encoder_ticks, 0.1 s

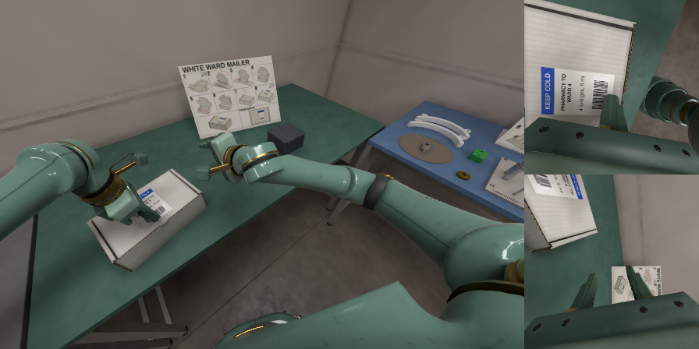R joints 58 25 -63 119 36 -77 -21, 534 18 181, 76 50 -42, 35 23 91, 50. L joints 62 49 -55 117 115 -114 38, 434 186 97, 3 -23 -97, -86 -50 10, 0. Torso joints 328. Base. Head -16 48. Camera 146 -21 503, 64 -18 -74, -27 -96 0
2709,2329,1330,3402,2455,1172,1814,50,2753,2600,1418,3375,3361,752,2479,0,328,0,0,2048,1867,2594

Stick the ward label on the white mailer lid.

2709,2329,1330,3401,2455,1173,1813,50,2795,2613,1427,3389,3429,715,2515,0,329,0,0,2048,1868,2594
